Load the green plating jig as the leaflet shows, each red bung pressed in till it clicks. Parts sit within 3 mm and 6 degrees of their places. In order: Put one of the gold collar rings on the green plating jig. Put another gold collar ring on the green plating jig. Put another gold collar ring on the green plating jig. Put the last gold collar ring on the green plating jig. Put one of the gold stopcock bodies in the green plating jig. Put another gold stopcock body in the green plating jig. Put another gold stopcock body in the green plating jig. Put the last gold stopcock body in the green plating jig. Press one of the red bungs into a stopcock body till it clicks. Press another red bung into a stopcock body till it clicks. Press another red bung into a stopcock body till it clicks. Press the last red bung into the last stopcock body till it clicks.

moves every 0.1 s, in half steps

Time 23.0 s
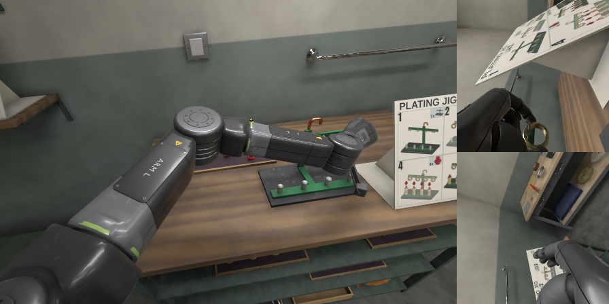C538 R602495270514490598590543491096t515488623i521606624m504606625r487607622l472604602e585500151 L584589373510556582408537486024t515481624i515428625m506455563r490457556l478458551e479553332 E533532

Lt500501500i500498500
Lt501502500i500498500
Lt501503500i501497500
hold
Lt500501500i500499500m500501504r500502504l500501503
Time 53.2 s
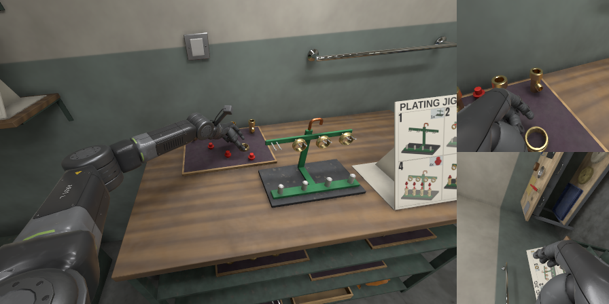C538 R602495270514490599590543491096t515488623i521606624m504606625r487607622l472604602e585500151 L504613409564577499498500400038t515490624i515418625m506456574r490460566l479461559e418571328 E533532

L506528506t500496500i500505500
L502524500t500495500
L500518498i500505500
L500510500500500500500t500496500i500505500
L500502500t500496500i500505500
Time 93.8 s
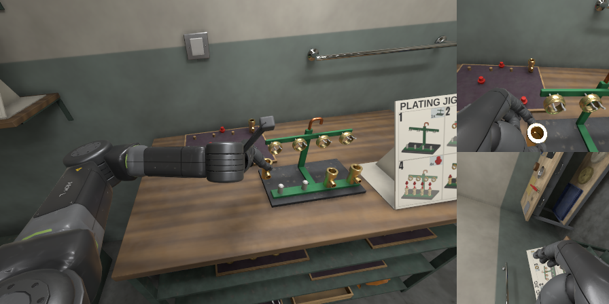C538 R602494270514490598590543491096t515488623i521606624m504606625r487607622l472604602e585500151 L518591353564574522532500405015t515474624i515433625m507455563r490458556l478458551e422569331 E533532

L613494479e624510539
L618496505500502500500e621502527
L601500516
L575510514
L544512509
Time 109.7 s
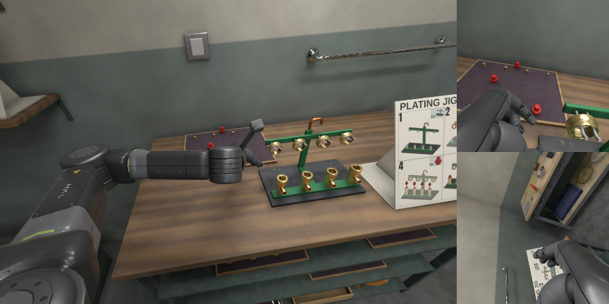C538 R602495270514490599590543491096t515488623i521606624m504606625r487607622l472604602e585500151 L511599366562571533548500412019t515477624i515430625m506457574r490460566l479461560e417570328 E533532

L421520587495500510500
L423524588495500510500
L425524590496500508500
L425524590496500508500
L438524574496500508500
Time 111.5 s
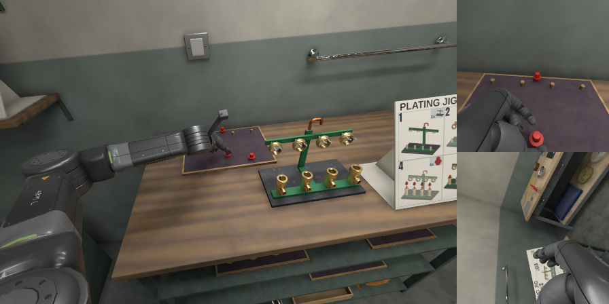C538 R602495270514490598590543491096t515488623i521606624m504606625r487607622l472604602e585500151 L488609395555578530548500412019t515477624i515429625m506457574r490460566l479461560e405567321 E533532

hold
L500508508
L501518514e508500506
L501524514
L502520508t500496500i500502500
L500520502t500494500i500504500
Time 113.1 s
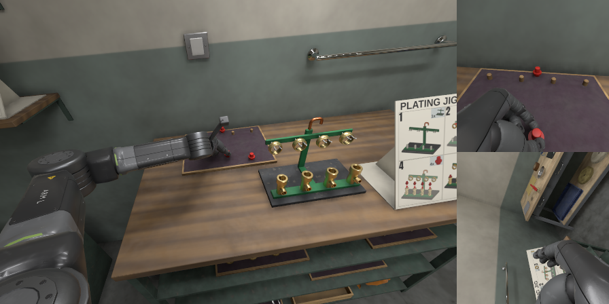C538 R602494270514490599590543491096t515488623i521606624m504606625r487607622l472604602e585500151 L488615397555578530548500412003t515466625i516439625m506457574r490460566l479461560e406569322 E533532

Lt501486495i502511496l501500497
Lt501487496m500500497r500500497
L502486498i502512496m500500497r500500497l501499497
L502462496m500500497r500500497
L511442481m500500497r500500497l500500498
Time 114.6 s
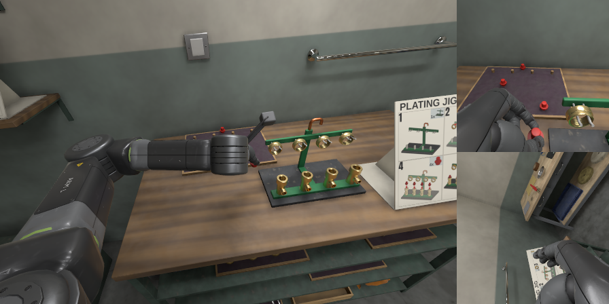C538 R602495270514490598590543491096t515488623i521606624m504606625r487607622l472604602e585500151 L511593358551581529547502412002t515464624i516440625m507455563r490458556l478459551e425566332 E533532

L614484463498502506500e638498538
L619488481500502508500e639496526
L620492497500502508500e629492516
L622494509500502506500e624490505
L621498515500502506500e620490495
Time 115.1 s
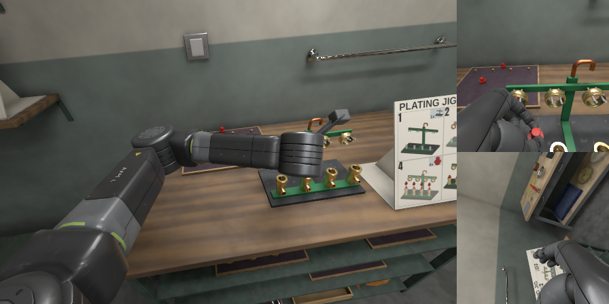C538 R602495270514490598590543491096t515488623i521606624m504606625r487607622l472604602e585500151 L542590351546584528545504411002t515464624i516440625m507455563r490457556l478459551e457564337 E533532

L619498519500502506500e615488487
L619500521500502506500e613486479
L617502521500502506500
L615502521500504506500
L597506518500502504500
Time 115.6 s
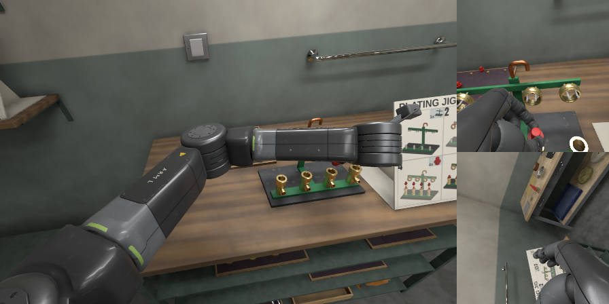C538 R602495270514490598590543491096t515488623i521606624m504606625r487607622l472604602e584500151 L571591354541587526543506410002t515464624i516440625m507455563r490457556l478459551e485561330 E533532

L571516514500502502500
L539516510
L516510507
hold
hold
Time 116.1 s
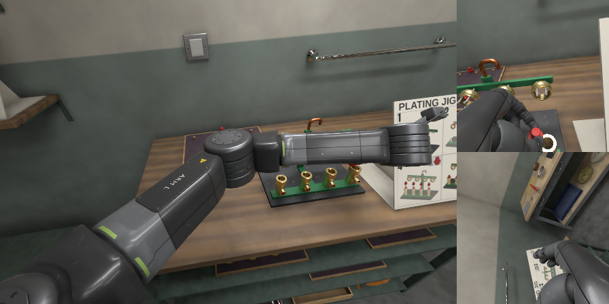C538 R602495270514490598590543491096t515488623i521606624m504606625r487607622l472604602e584500151 L582594356540588526543507410002t515464624i516440625m507455563r490457556l478459551e495562324 E533532

hold
hold
hold
L494498502
L492498502
hold
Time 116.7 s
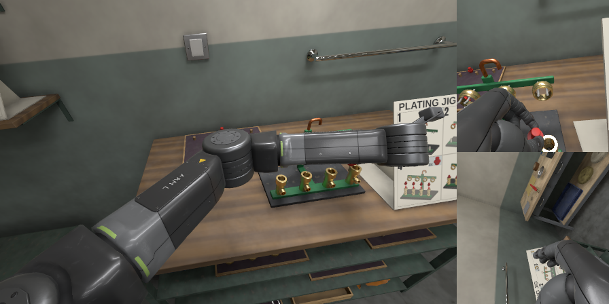C538 R602495270514490598590543491096t515488623i521606624m504606625r487607622l472604602e584500151 L581594356541588526543507410002t515464624i516440625m507455563r490457556l478459551e494562325 E533532

hold
hold
L512502499502500500500
L524506499
L528512500
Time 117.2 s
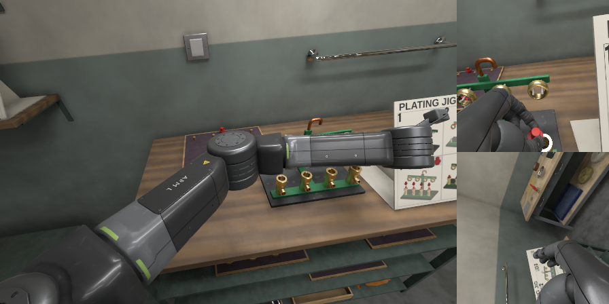C538 R602495270514490598590543491096t515488623i521606624m504606625r487607622l472604602e584500151 L584595356540588526543508410002t515464624i516440625m507455563r490457556l478459551e497562323 E533532

L520512501500500498500
L512512503
L506508502
L498506500503500490500e492504506
L492506498505500480500
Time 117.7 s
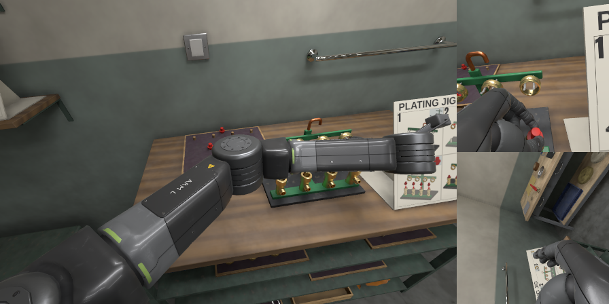C538 R602495270514490598590543491096t515488623i521606624m504606625r487607622l472604602e584500151 L587597356543586527543507410002t515464624i516440625m507455563r490457556l478459551e499564322 E533532

L488506497506500474500
L488506497503500476500
L490502499503500484500
L494500500
hold
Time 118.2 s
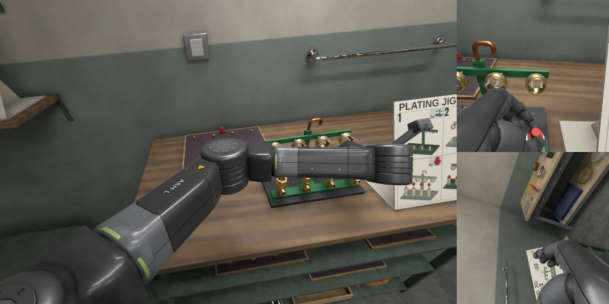C538 R602495270514490599590543491096t515488623i521606624m504606625r487607622l472604602e585500151 L586599356555578529544502410002t516464624i516440625m507455563r490457556l478459551e492568325 E533532

hold
hold
L498506500
L498514500
L498518500
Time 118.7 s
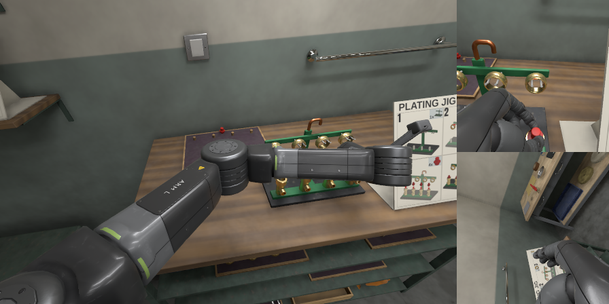C538 R602495270514490598590543491096t515488623i521606624m504606625r487607622l472604602e585500151 L586599356556578530544503410002t516464624i516440625m507455563r490457556l478459551e492568326 E533532

L498526498
L498532500
L498534500t498491498
Lt498490497
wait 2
L500520502
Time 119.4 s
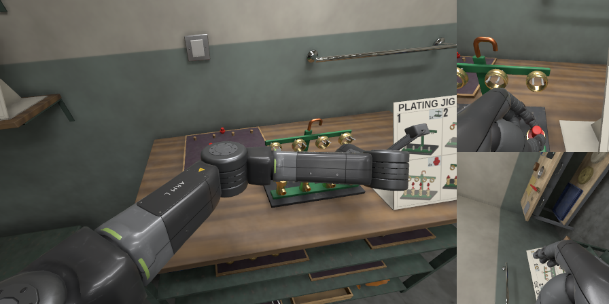C538 R602495270514490598590543491096t515488623i521606624m504606625r487607622l472604602e585500152 L586600357557577531544504410001t518463623i517439625m507455563r490457556l478459551e492570326 E533532

L500510502e502494500
L500500502
L498494502
L498494502498506502500
L496494502498512500500
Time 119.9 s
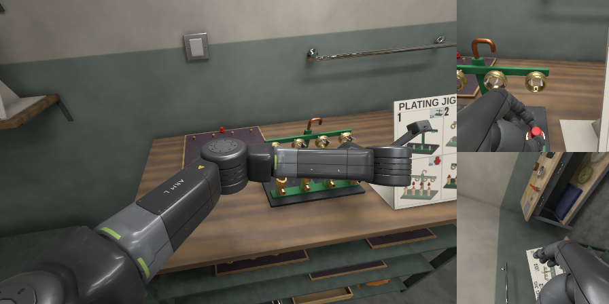C538 R602495270514490598590543491096t515488623i521606624m504606625r487607622l472604602e584500151 L586599356556578528543503410001t516463624i516439625m507455563r490457556l478459551e491568326 E533532

L496496500500516500500
L496496500500514500500t501489496
L496496500500510500500
L498496500
hold
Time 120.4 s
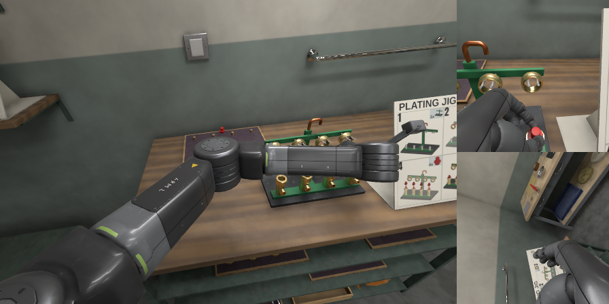C538 R602495270514490598590543491096t515488623i521606624m504606625r487607622l472604602e584500151 L586599356558578523534502406001t516463623i516439625m507455563r490457556l478459551e488568328 E533532

hold
hold
L496498500t502491497i502510497
L498500500t501497499i501504499
Lt500501500i500499500
L498500500
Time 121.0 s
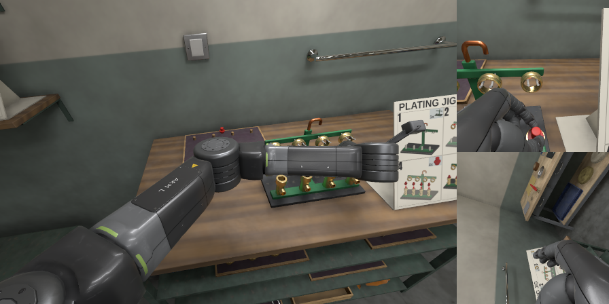C538 R602495270514490598590543491096t515488623i521606624m504606625r487607622l472604602e584500151 L586599356558578523534502406003t516464624i516438625m507455563r490457556l478459551e488568328 E533532

Lt499502500i499498500
Li500498500
Lt500502500i500498500
L494486500t500506500i500495500m500500501r500501501l500500501
L490462497t500509501i500494500m500501505r500502504l500501503
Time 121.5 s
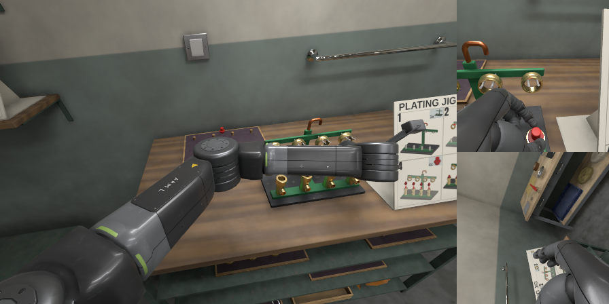C538 R602495270514490599590543491096t515488623i521606624m504606625r487607622l472604602e584500151 L585598356558578523534502406010t516469624i516433625m507455564r490457556l478459551e488568328 E533532

L464452492500498498500t499508501i499495500m500502507r500501503e471476516
L427464480500496500500t499505500m500501507r500502506l501502505
L395484474500494500500m500500506r500500504l500500504
L384490471498494500500t500502500m500500502r500500504l500500502
L384494471498494500500m500500502r500500502l500500502e407504521
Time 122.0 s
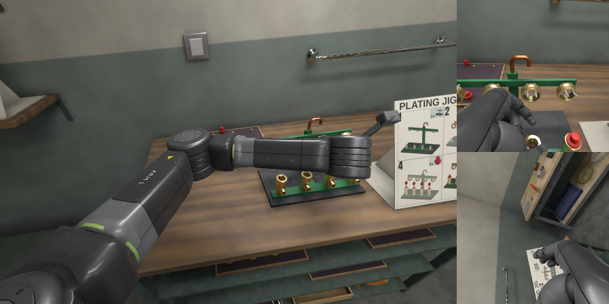C538 R602495270514490599590543492096t515488623i521606624m504606625r487607622l472604602e585500151 L565592352558578525537502407019t515477624i515429625m507457572r490459563l478460557e474566333 E533532

L384494471498494500500m500500502r500500502e407500515
L384494471500494500500r500500502e405500510
L383496473498494500500l501500501e404502504
L381498481498494500500r500501501l501500501e398502498
L380502493498494500500e390500490
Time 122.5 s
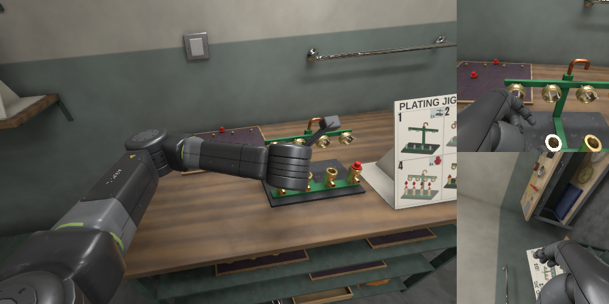C538 R602495270514490599590543492096t515488623i521606624m504606625r487607622l472604602e585500151 L536590347557578527542501409019t515477624i515429625m507457574r490459566l479461559e450566337 E533532

L383510513498494500500l500500501e385502481
L392516536498494500500e383502473
L408526561498494500500e394504468
L431530582500494500500e418502471
L454536597e447504477
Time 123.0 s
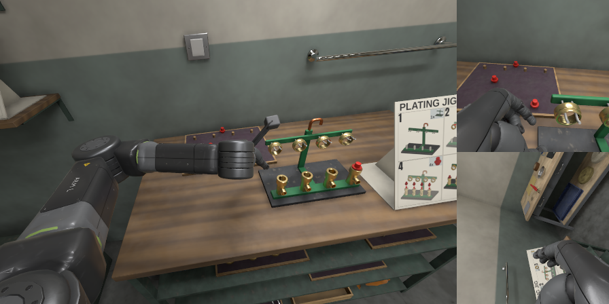C538 R602495270514490599590543491096t515488623i521606624m504606625r487607622l472604602e585500151 L515596361556578530546500411019t515477624i515429625m507457574r490460566l479461560e424567332 E533532

L470538604e473504486
L480538607500498500500
L482538607500496500500
L485536591
L490532564
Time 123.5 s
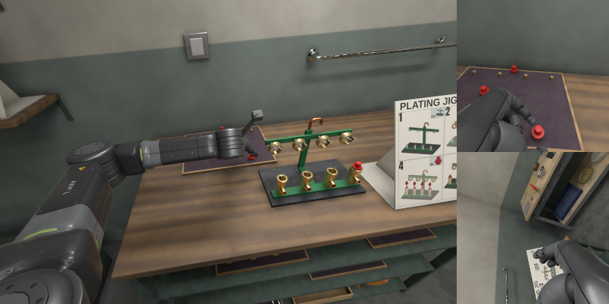C538 R602495270514490599590543491096t515488623i521606624m504606625r487607622l472604602e585500151 L511606386555578530548500412019t515477624i515429625m507457574r490460566l479461560e420569330 E533532

L496524534
L499512512
hold
hold
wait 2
L502498500
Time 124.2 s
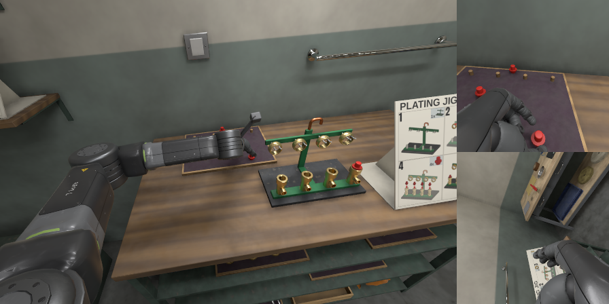C538 R602495270514490599590543491096t515488623i521606624m504606625r487607622l472604602e585500151 L510608389555578530548500412019t515477624i515429625m507457574r490460566l479461560e421570330 E533532

L504498500
hold
hold
L502498498
hold
hold
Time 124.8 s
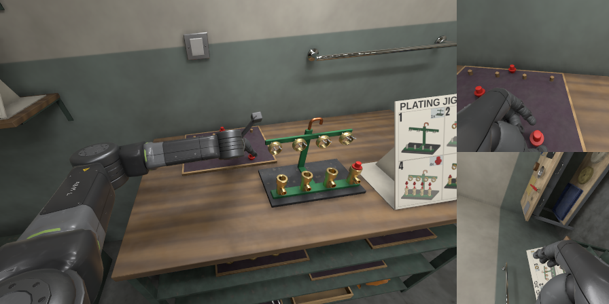C538 R602495270514490599590543491096t515488623i521606624m504606625r487607622l472604602e585500151 L511608389555578531548500412019t515477624i515429625m507457574r490460566l479461560e421570330 E533532

L501508510
L501516518
L501522516
L502520508t500497500i500503500
L500520502t500495500i500505500
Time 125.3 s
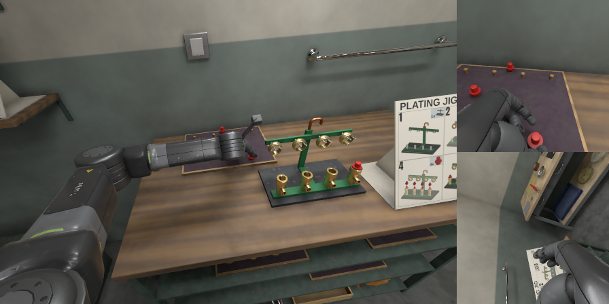C538 R602495270514490599590543491096t515488623i521606624m504606625r487607622l472604602e585500151 L511612392555578530548500412018t515477624i515430625m507457574r490460566l479461560e422572330 E533532

L498518500t500495500i500505500
Lt500495500i500506500
L500502500t500496500i501506500
Lt500496500i501506500
Lt500496500i501506500
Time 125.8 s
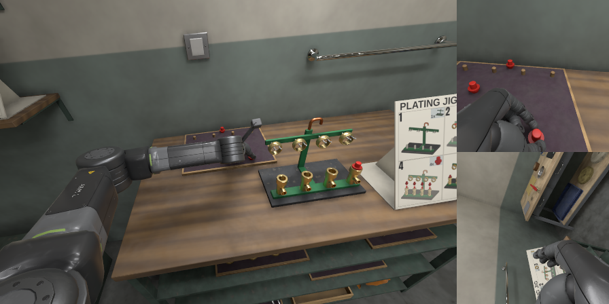C538 R602495270514490599590543491096t515488623i521606624m504606625r487607622l472604602e585500151 L511615392555578531548500412006t515469624i516439626m507457574r490460566l479461560e422573330 E533532

Lt499496500i500506500
Lt500498500i500502500
Lt500495498i500505498m500500499
Lt501491497i502510496m500500497r500500497l500500498
Lt501487496i502513495l501500497
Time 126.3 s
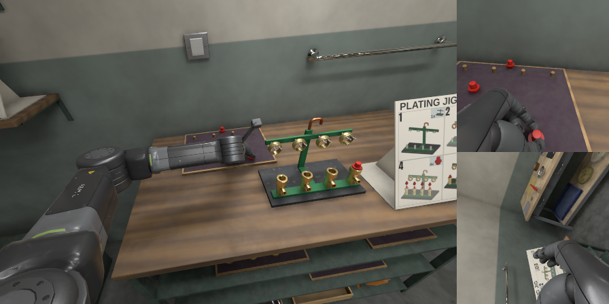C538 R602495270514490599590543491096t515488623i521606624m504606625r487607622l472604602e585500151 L511615392555578530548500412003t515467624i516442625m507457573r490460565l479461559e422573330 E533532

Lm500500497r500500497
Lt501487496m500500497r500500497l501499497
L500486498m500500497r500500497
L500466496m500500497r500500497l500500498e496480502
L503446482m500500497r500500497l500500498
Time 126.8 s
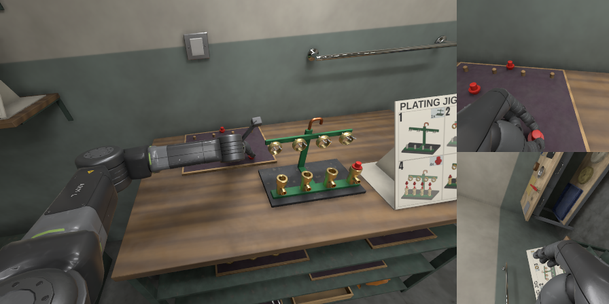C538 R602495270514490598590543491096t515488623i521606624m504606625r487607622l472604602e585500151 L511612391555578530548500412002t515467624i516443625m507456568r490460560l479460555e422572330 E533532

L505440456500502502500
L508444428498506504500m500500497r500499498l500499498
L509452410498508506500
L512456401500508508500
L512458395500508508500m500499498r499499499l500499499e502480504
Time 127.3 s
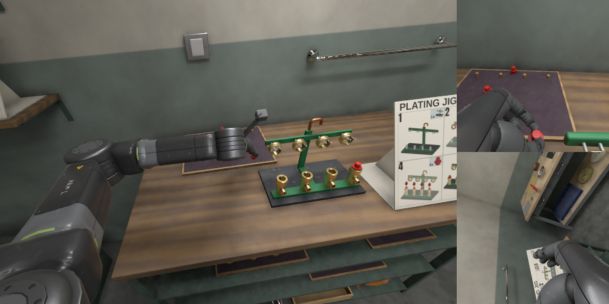C538 R602495270514490598590543491096t515488623i521606624m504606625r487607622l472604602e585500151 L512600375554580528544502410002t515467624i516443625m507456565r490459558l479459552e420567330 E533532

L522458397498508508500
L536460402498508508500
L557464415498510508500t502487496r500499499l500500499
L580472435498510508500e592488531
L599480460498510508500e610486531
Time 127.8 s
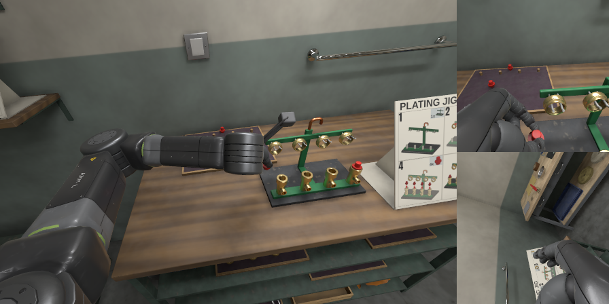C538 R602495270514490598590543491096t515488623i521606624m504606625r487607622l472604602e585500151 L522591352550583524538503407003t515467624i516443625m507455563r490458556l478458551e432564334 E533532

L609488484498510508500e613488525
L610496504498508508500e611494515
L611498513498508506500e610494506
L607500516500508506500e600494500
L603504518500508504500e594494496
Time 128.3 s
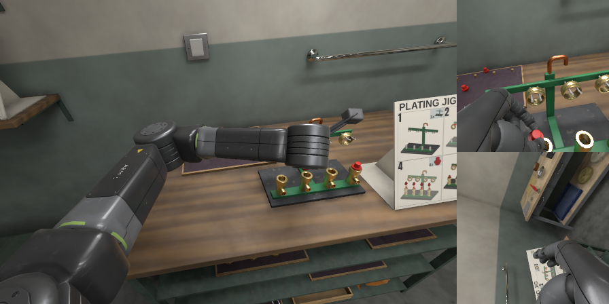C538 R602495270514490598590543491096t515488623i521606624m504606625r487607622l472604602e585500151 L549590351546587519531504405003t515467624i516443625m507455563r490458556l478458551e459562337 E533532

L587508517500506504500
L563516512
L536516508
L514510503
hold
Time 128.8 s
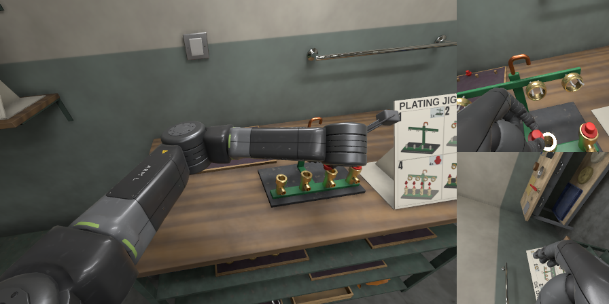C538 R602495270514490598590543491096t515488623i521606624m504606625r487607622l472604602e584500151 L563593353544588517528505404003t515467624i516443625m507455563r490458556l478458551e472562334 E533532

hold
hold
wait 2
L496498502
L494498502
hold
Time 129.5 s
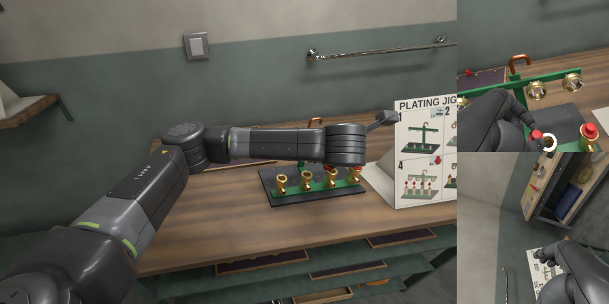C538 R602495270514490598590543491096t515488623i521606624m504606625r487607622l472604602e584500151 L563593353545588517528505404003t515467624i516443625m507455563r490458556l478458551e471562335 E533532

hold
hold
L510504503500500498500
L522508507
L526512508500500498500
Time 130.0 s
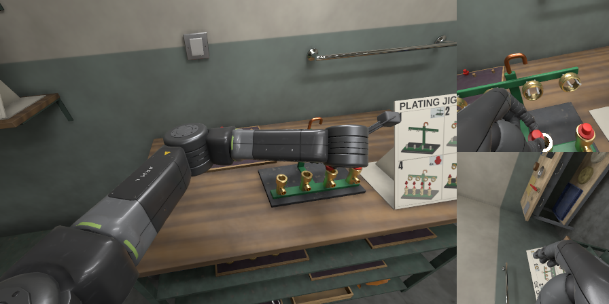C538 R602495270514490598590543491096t515488623i521606624m504606625r487607622l472604602e585500151 L565594354545587517528504404003t515467624i516443625m507455563r490458556l478458551e473563334 E533532

L520512505
L512512503
L506508500500500498500
L500506500503500490500
L494508500505500480500
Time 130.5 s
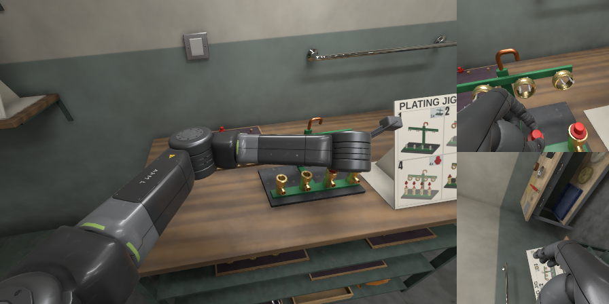C538 R602495270514490598590543491096t515488623i521606624m504606625r487607622l472604602e584500151 L568597354549585518528504404003t515467624i516443625m507455563r490458556l478458551e475565333 E533532

L488508499505500476500
L486506497503500476500e462518504
L490502497503500484500
hold
L498500500500500498500
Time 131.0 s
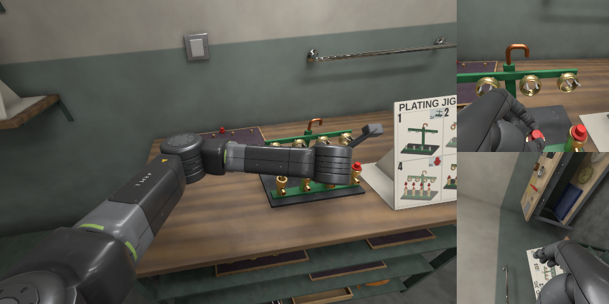C538 R602495270514490598590543491096t515488623i521606624m504606625r487607622l472604602e585500151 L567598354560578520529502404003t515467624i516443625m507455563r490458556l478458551e469569334 E533532

hold
hold
L498506500
L498514500
L498520500
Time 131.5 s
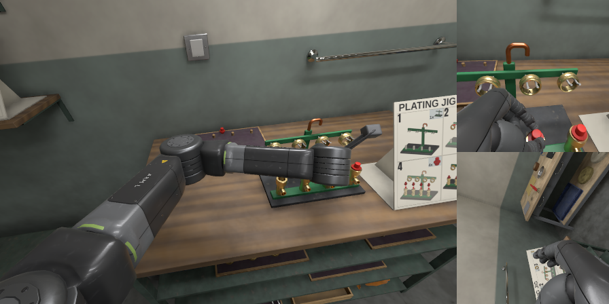C538 R602495270514490598590543491096t515488623i521606624m504606625r487607622l472604602e585500151 L567599354561577520529502404002t516466624i516443625m507455563r490458556l478458551e468570335 E533532

L498526500
L498532500
L498538500
hold
L500536500
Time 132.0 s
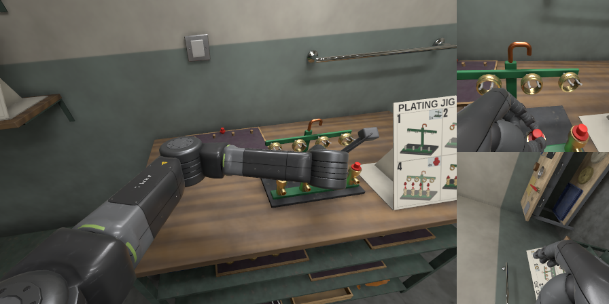C538 R602495270514490598590543491096t515488623i521606624m504606625r487607622l472604602e585500152 L567600355562576521529503404003t517467624i516443625m507455563r490458556l478458551e468571335 E533532

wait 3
L500524500t500494498i501506498
L500514500t500499500i500501500
L502504500t500501500i500499500
L502498500t500501500i499498500
L500494500t499502500i499498500
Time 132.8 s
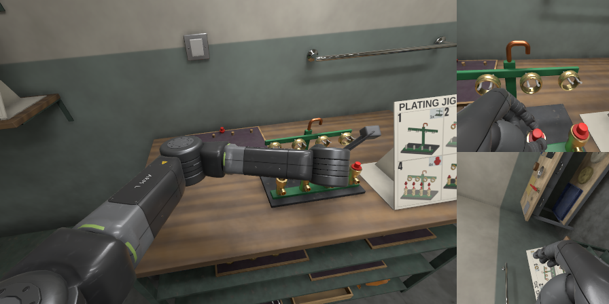C538 R602495270514490598590543491096t515488623i521606624m504606625r487607622l472604602e585500151 L567600354560577520529502404005t518469624i517442625m507455563r490458556l478458551e468571334 E533532

Lt500502500i500497500
Lt500502500i500498500
Lt499500500i499497500m500500502r500501502l500501502
Lt498500500i499497500m500503504r500501504l500501503
L496486500t498504500i499493500m499501507l501502506e500486504
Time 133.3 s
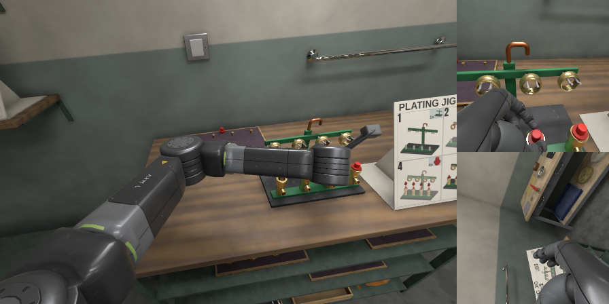C538 R602495270514490598590543491096t515488623i521606624m504606625r487607622l472604602e585500151 L567599354560577520529502404009t517471624i515438625m507456565r490459558l478459553e468571334 E533532

L492464498t499506500i500492500m499500504r500501506l501501504e498474506
L468452492500498500500m500500503l500500503
L433462480500494500500m500500502r500501505l500500502
L402480470500492500500m500500502r500500502
L390490467498492498500m500500502r500500502l501500501
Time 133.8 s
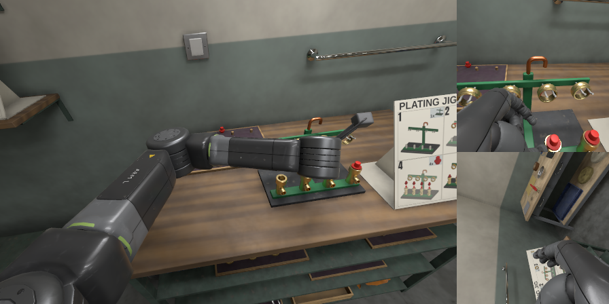C538 R602495270514490598590543491096t515488623i521606624m504606625r487607622l472604602e584500151 L555591351559577522532502405018t516476624i515430625m506457571r490460565l478460558e460566336 E533532

L387492471498492498500m500500502l501500501e410498499
L387496475498492500500m500500502e406494494
L389498487500492500500m500499502l500501501e401494488
L388502501498492500500e393496480
L389506521498492500500e386496469
